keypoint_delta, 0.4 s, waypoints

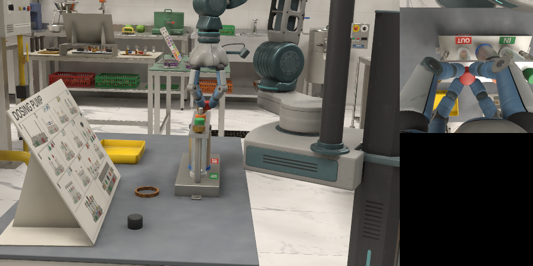R 27 261 1436, 1 100 -1, -73 0 -68, 19, tips 0 -17 156, 19 0 156, 0 21 157, -19 0 156. Base. Camera 463, 1 24 97, 100 -3 0

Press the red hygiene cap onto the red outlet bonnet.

R486500508487500490509500511t500520489i468502479m500464475r533502478 B500500500
